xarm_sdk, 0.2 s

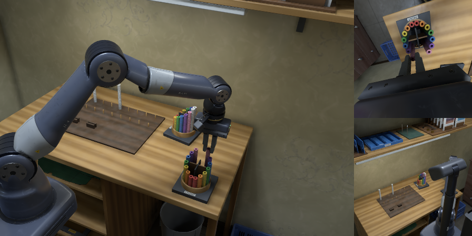R 434 -444 157, 0 1 -100, -3 100 1, 14. Base. Camera -399 -630 831, 78 29 -55, 38 -93 5
arm.set_servo_cartesian([434.1, -443.8, 157.5, 179.7, 0.2, -178.3])
arm.set_gripper_position(107)
base.move(0.0, 0.0, 0.0)

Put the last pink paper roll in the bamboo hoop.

arm.set_servo_cartesian([434.6, -444.3, 155.0, 179.7, 0.2, -178.2])
arm.set_gripper_position(86)
base.move(0.0, 0.2, 0.0)
